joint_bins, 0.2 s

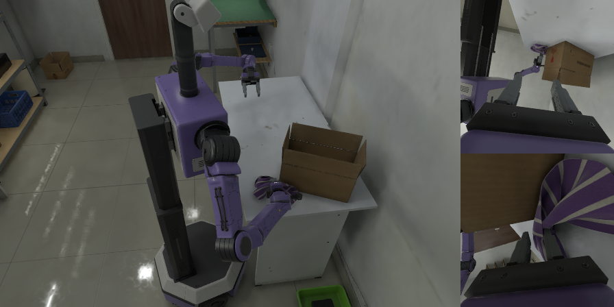R joints 159 131 -22 115 86 37 -3, 364 -126 53, 35 81 -47, -6 -48 -87, 30. L joints 64 67 104 69 104 122 29, 468 342 241, -27 -87 -42, 95 -30 0, 60. Torso joints 800. Base. Camera -167 -905 1102, 28 68 -68, 92 -38 -1

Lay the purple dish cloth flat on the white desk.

131 129 126 126 126 129 129 80 128 128 128 128 128 128 128 162 128 128 128 128
